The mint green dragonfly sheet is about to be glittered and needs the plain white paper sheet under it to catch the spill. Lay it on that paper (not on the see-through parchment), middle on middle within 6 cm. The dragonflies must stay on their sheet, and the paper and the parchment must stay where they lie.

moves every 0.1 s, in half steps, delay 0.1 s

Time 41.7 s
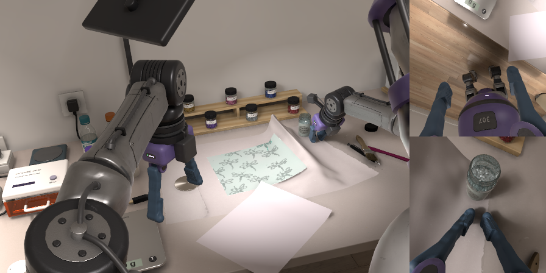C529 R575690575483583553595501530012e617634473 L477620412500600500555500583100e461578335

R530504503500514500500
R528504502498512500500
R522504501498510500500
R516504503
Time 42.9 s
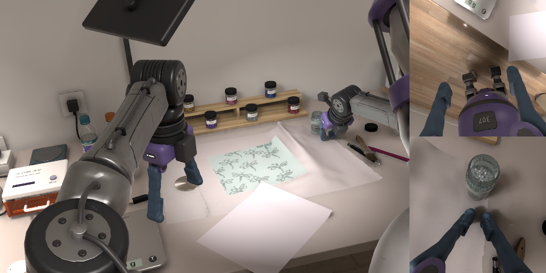C529 R583690576490583555598500518012e619633472 L477620412500600500555500583100e461578335

hold
hold
hold
hold
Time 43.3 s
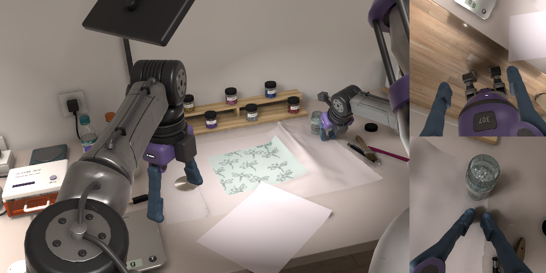C529 R583690576490583555598500518012e619633472 L477620412500600500555500583100e461578335

hold
hold
hold
hold
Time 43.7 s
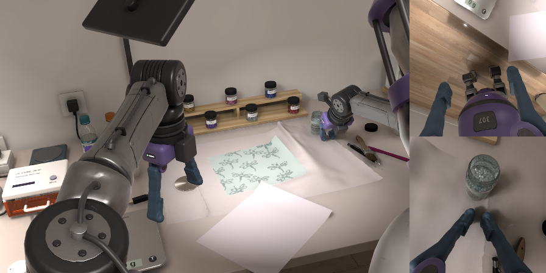C529 R583690576490583555598500518012e619633472 L477620412500600500555500583100e461578335

R502496498
R501486496500500500503
R493472495
R481464493500498498510
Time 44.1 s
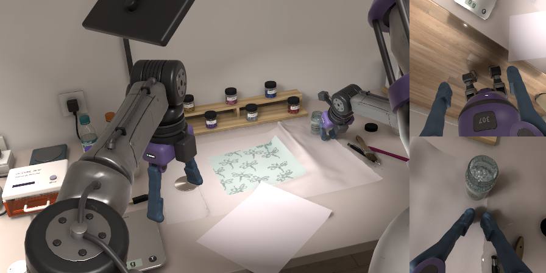C529 R582687575490583555598500518013e621632472 L477620413500600500555500583100e461578335

R459468489501496494500
R439478486502496490516
R427484488502494488500
R424486492502494488519
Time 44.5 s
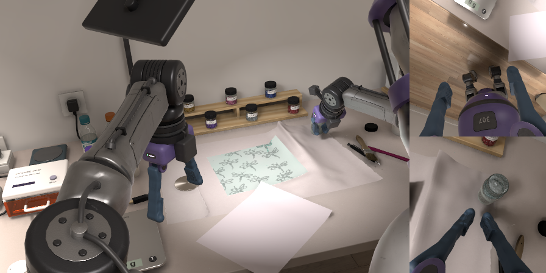C529 R572682573493583555598495521016e616632474 L477620413500600500555500583100e461578335

R426490496504496486500
R427492501504496485503
R429494503505496483500
R435496504504498485500
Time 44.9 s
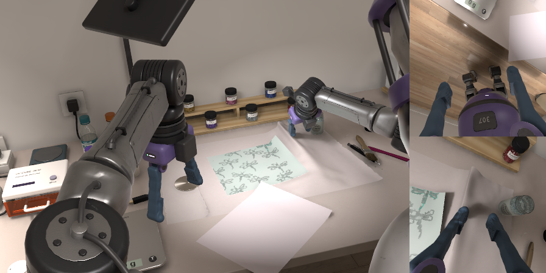C529 R556679572500582557596483524035e600635476 L477620413500600500555500583100e461578335

R447502504504498488500
R461512504502498490500
R473522506
R481528507
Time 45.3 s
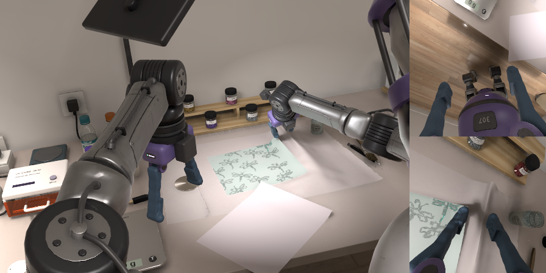C529 R545681573506581559593474525035e587635475 L477620413500600500555500583100e461578335

R489526506
R491520503
hold
hold
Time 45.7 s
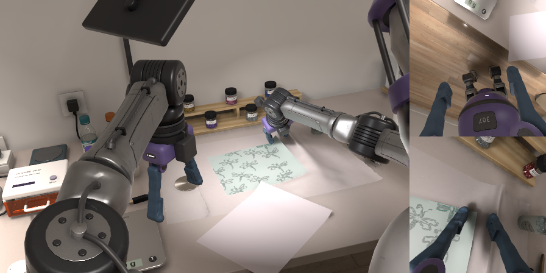C529 R542686574506581559593474525035e583635475 L477620413500600500555500583100e461578335

hold
R498504500499500508495
R496508501498500514487
R496506501498500512500
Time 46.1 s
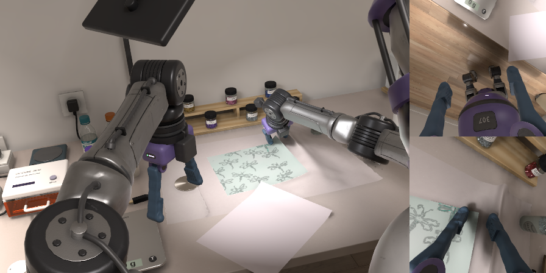C529 R542686574503581559594478525035e584636475 L477620413500600500555500583100e461578335

R494504499499500508485
R490504498499500506500
R492504499499500504485
R492504499
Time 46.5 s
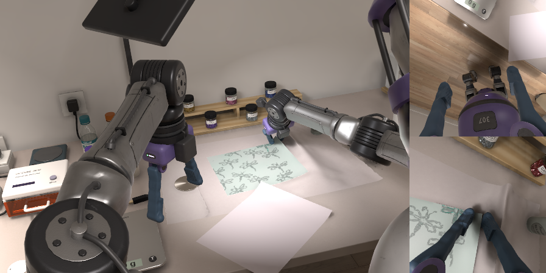C529 R541688574498582558595484525011e584636475 L477620413500600500555500583100e461578335

R492504499499500504500
hold
hold
R500498500
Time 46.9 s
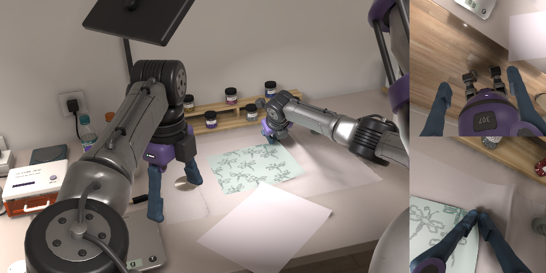C529 R539688574497582558596486525001e584636474 L477620413500600500555500583100e461578335

hold
R500490502
R500480502500500502500
R498462502497500506500
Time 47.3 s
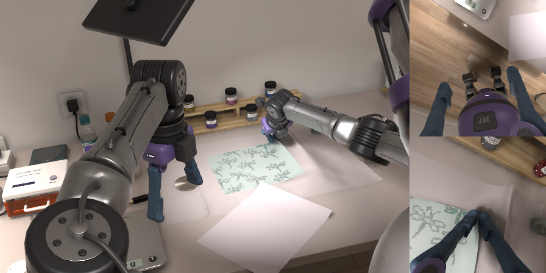C529 R539686574496582557596487526001e584636475 L477621413500600500555500583100e461578335

R495448503497500508500
R495440505499500508500
R497444504499500508500
R498458502497500506500e507476507
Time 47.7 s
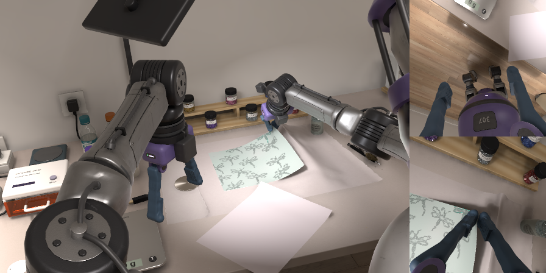C529 R538672575491582556596493526001e586632476 L477620413500600500555500583100e461578335

R498474502499500504500e503484507
R500490502500500502500
hold
hold
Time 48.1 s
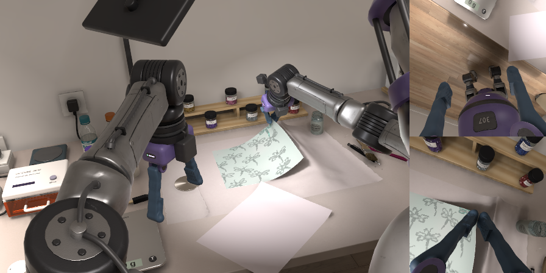C529 R538670575490583555596495526001e586630477 L477621413500600500555500583100e461578335

hold
hold
R500500500
hold
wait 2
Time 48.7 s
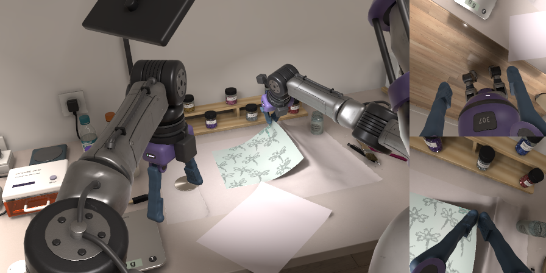C529 R538670575490583555596495526001e586630477 L477620413500600500555500583100e461578335

hold
hold
hold
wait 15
R500490498500500502500
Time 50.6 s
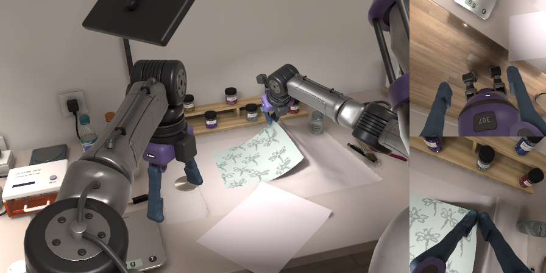C529 R538670575490583555596495526001e586630477 L477620413500600500555500583100e461578335

R498480498501500504500
R497462495503500507500
R495442491503500509500
R496422489504500513500
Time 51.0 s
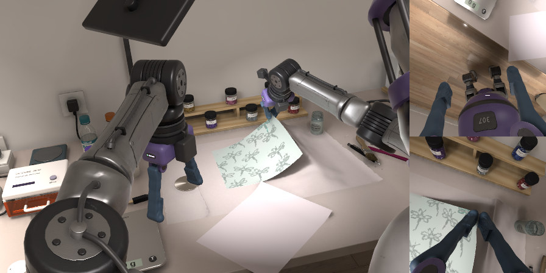C529 R537660574485581557597500526001e590629477 L477621413500600500555500583100e461578335

R494408487506498515500
R492400487505500517500
R490396484505500517500
R487396478503500517500
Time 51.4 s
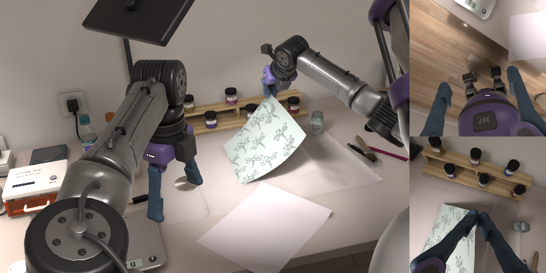C529 R535637570475576561596511526001e596625478 L477621413500600500555500583100e461578335

R488398474503500517500e511474506
R483402469500500514500e506470503
R482406461498500512500e493472505
R478414448496500512500
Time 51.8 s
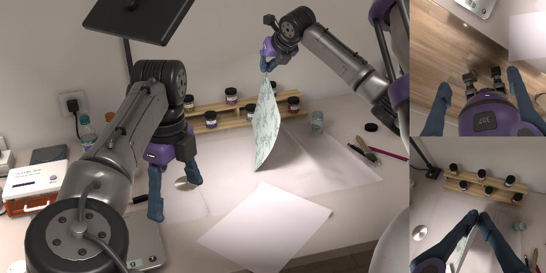C529 R532618563468573561594520526001e597619479 L477620413500600500555500583100e461578335

R476426433496498512500
R477448417496490512500
R479468405494482509500
R482486400494480509500
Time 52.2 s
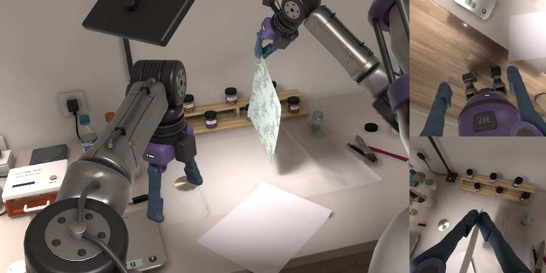C529 R527605543456571555590529533001e599619479 L477620413500600500555500583100e461578335

R482498396495480507500
R482504394495478505500e539510494
R481506394495478507500
R481506392495480507500
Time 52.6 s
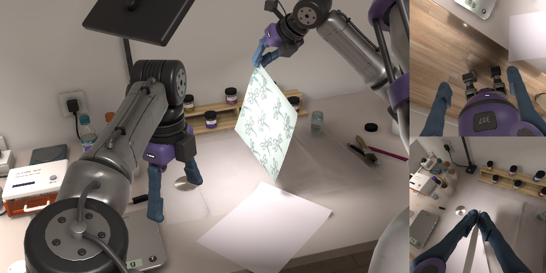C529 R524605522446570547583534544001e608622478 L477620413500600500555500583100e461578335

R483506394495480505500
R483504394495480505500
R482504396495480507500
R483506404495480507500
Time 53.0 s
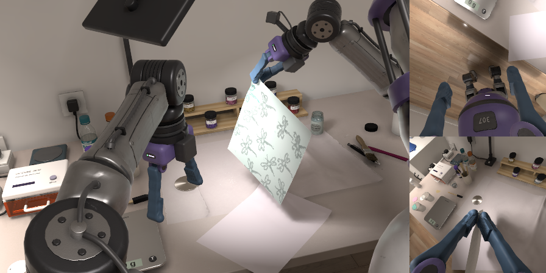C529 R520606499437568537574539554001e612624477 L477620413500600500555500583100e461578335

R485506415495480505500
R486506425
R486508433
R488508435498498500500
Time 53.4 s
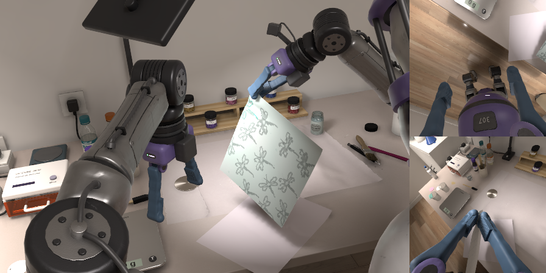C529 R517607481432567530568542560001e611626477 L477620413500600500555500583100e461578335

R490508438
R490510438
R489508440
R489508442
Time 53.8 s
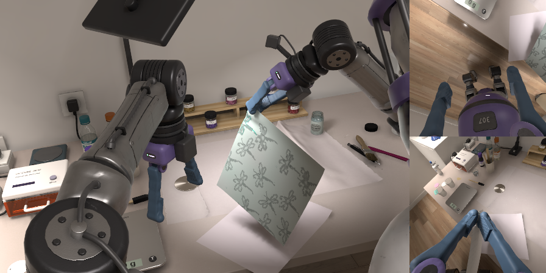C529 R515609468432567530568542560001e604627477 L477620413500600500555500583100e461578335

R490508446
R492506458e481494505
R496504475e493490503
R498502489e500494502
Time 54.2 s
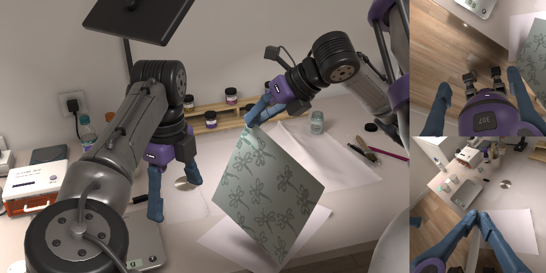C529 R513610458432567530568542560001e599626478 L477620413500600500555500583100e461578335

Re500496500
R500500500
hold
hold
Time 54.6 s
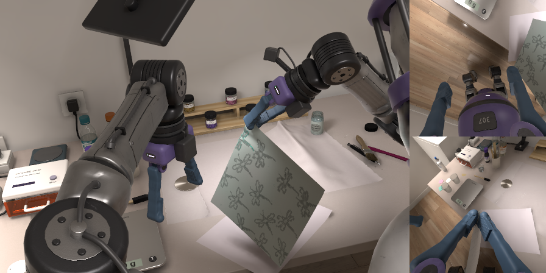C529 R513610458432567530568542560001e599625478 L477620413500600500555500583100e461578335

hold
hold
hold
hold
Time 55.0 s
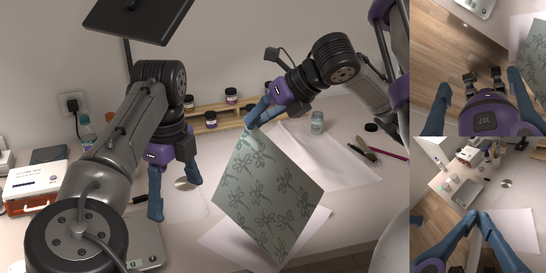C529 R513610458432567530568542560001e599625478 L477621413500600500555500583100e461578335

hold
hold
hold
hold
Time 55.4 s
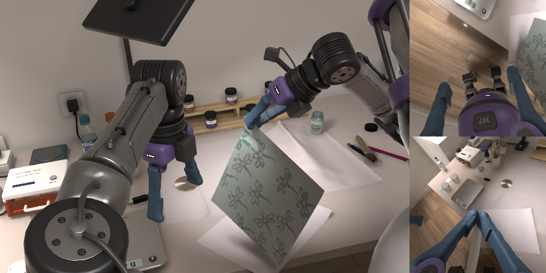C529 R513610458432567530568542560001e599625478 L477620413500600500555500583100e461578335

hold
hold
hold
hold
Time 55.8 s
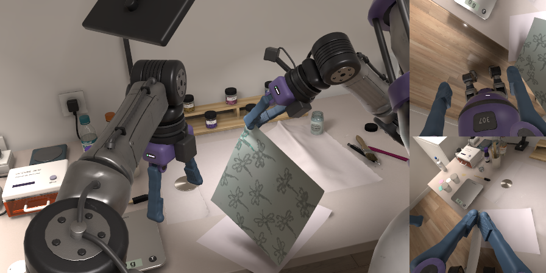C529 R513610458432567530568542560001e599625478 L477620413500600500555500583100e461578335

hold
hold
hold
hold
hold
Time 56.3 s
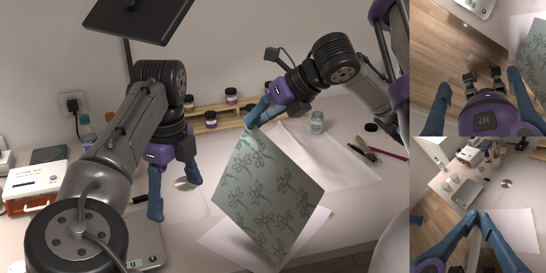C529 R513610458432567530568542560001e599625478 L477620413500600500555500583100e461578335

hold
hold
hold
hold
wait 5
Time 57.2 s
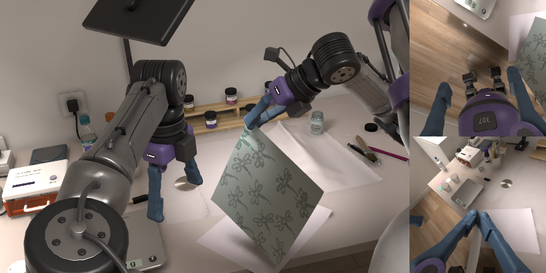C529 R513610458432567530568542560001e599625478 L477620413500600500555500583100e461578335

hold
hold
hold
hold
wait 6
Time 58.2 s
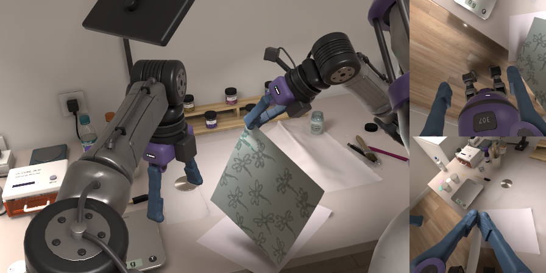C529 R513610458432567530568542560001e599625478 L477620413500600500555500583100e461578335

hold
hold
hold
hold
hold
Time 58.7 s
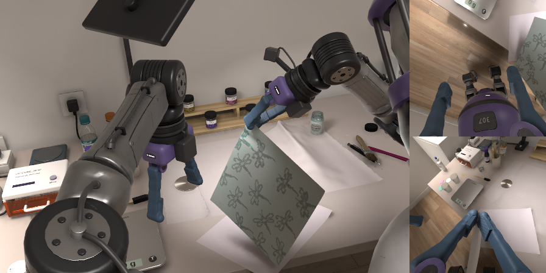C529 R513610458432567530568542560001e599625478 L477620413500600500555500583100e461578335

hold
hold
hold
hold
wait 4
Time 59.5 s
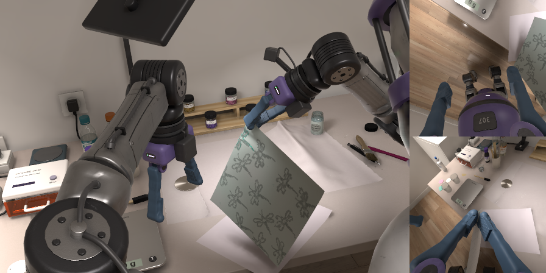C529 R513610458432567530568542560001e599625478 L477620413500600500555500583100e461578335

hold
hold
hold
hold
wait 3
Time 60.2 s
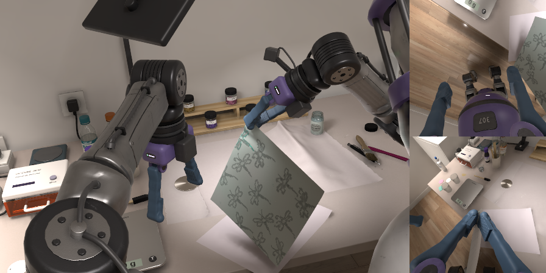C529 R513610458432567530568542560001e599625478 L477620413500600500555500583100e461578335

hold
hold
hold
hold
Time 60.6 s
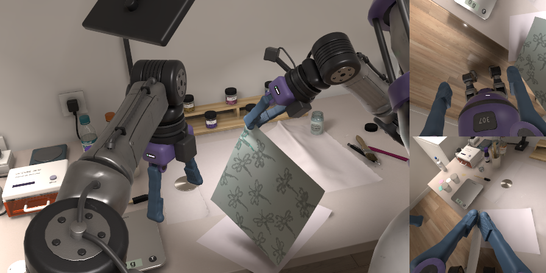C529 R513610458432567530568542560001e599625478 L477620413500600500555500583100e461578335

hold
hold
hold
hold
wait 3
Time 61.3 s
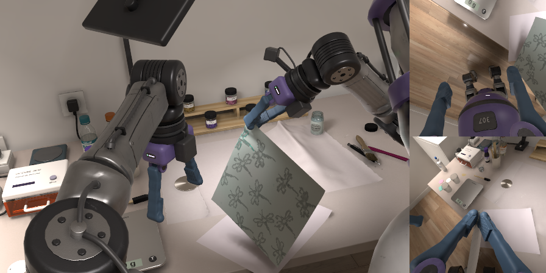C529 R513610458432567530568542560001e599625478 L477620413500600500555500583100e461578335

hold
hold
hold
hold
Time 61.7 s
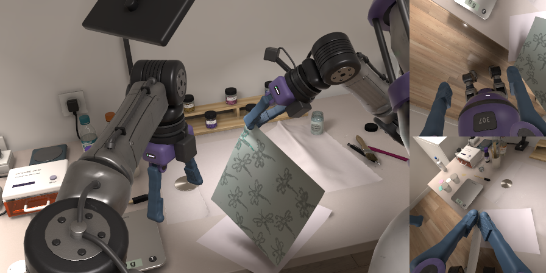C529 R513610458432567530568542560001e599625478 L477620413500600500555500583100e461578335

hold
hold
hold
hold
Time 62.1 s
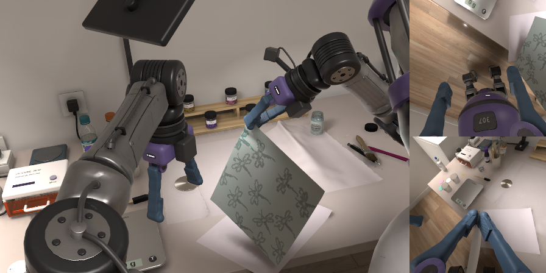C529 R513610458432567530568542560001e599625478 L477620413500600500555500583100e461578335

hold
hold
hold
hold
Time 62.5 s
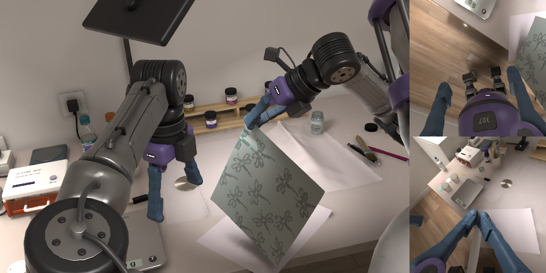C529 R513610458432567530568542560001e599625478 L477620413500600500555500583100e461578335

hold
hold
hold
hold
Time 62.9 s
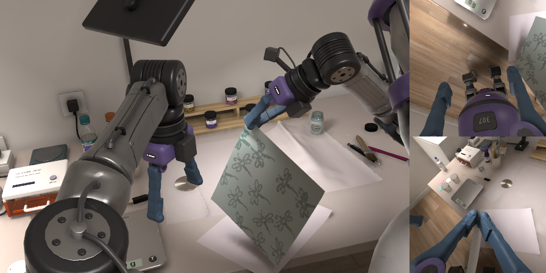C529 R513610458432567530568542560001e599625478 L477620413500600500555500583100e461578335

hold
hold
hold
hold
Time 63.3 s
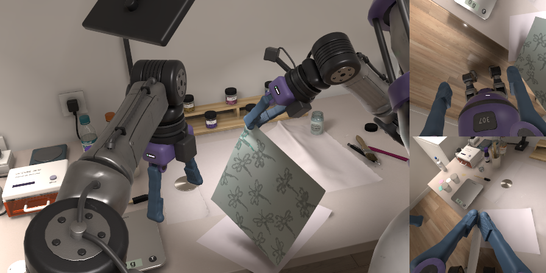C529 R513610458432567530568542560001e599625478 L477620413500600500555500583100e461578335

hold
hold
hold
hold
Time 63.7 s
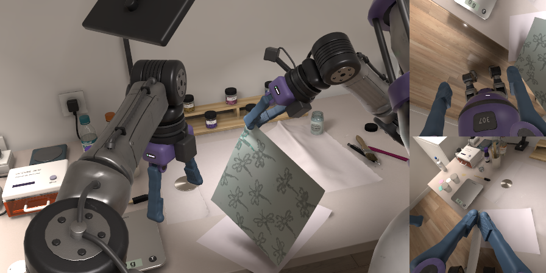C529 R513610458432567530568542560001e599625478 L477620413500600500555500583100e461578335

hold
hold
hold
hold
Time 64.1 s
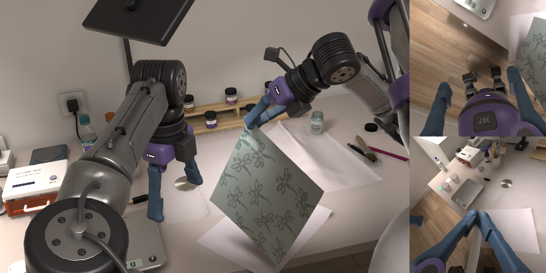C529 R513610458432567530568542560001e599625478 L477620413500600500555500583100e461578335

hold
hold
hold
hold
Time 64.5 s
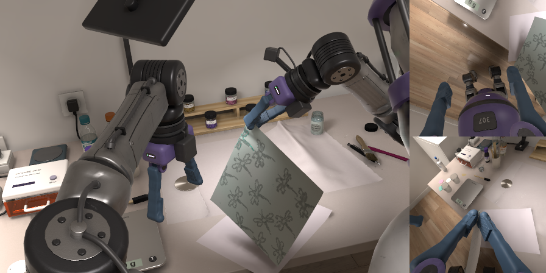C529 R513610458432567530568542560001e599625478 L477620413500600500555500583100e461578335

hold
hold
hold
hold
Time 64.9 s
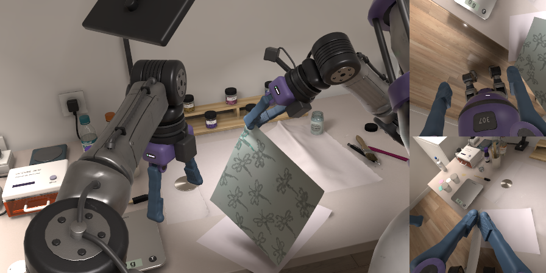C529 R513610458432567530568542560001e599625478 L477620413500600500555500583100e461578335

hold
hold
hold
hold
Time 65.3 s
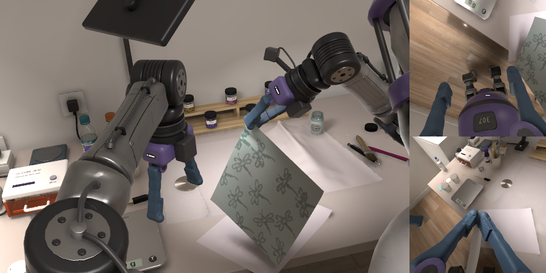C529 R513610458432567530568542560001e599625478 L477620413500600500555500583100e461578335

hold
hold
hold
hold
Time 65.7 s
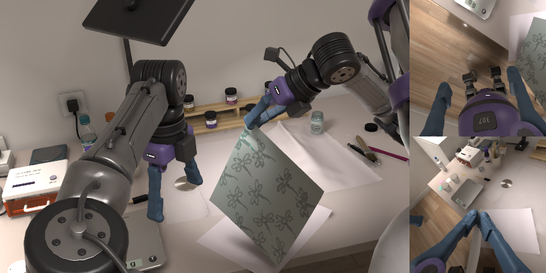C529 R513610458432567530568542560001e599625478 L477620413500600500555500583100e461578335

hold
hold
hold
hold
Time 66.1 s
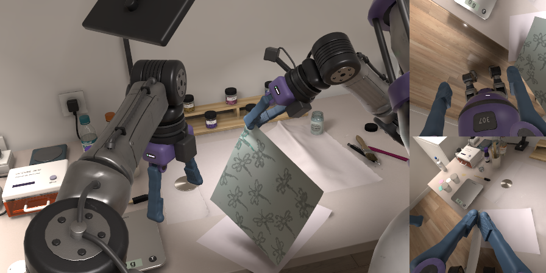C529 R513610458432567530568542560001e599625478 L477620413500600500555500583100e461578335

hold
hold
hold
hold
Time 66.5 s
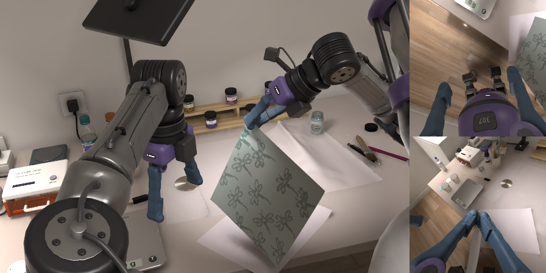C529 R513610458432567530568542560001e599625478 L477620413500600500555500583100e461578335

R497508506
R494516511
R493526521
R490534527
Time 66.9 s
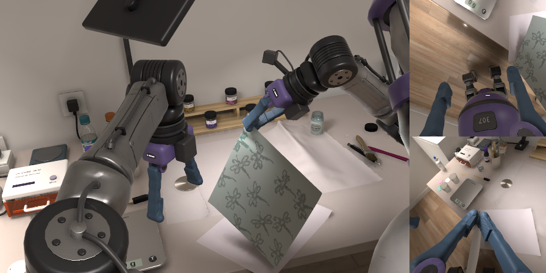C529 R512615461432568529568542560001e602627478 L477620413500600500555500583100e461578335

R494536536500500502500
R501534543500498502500
R512536555
R518540566500496500500
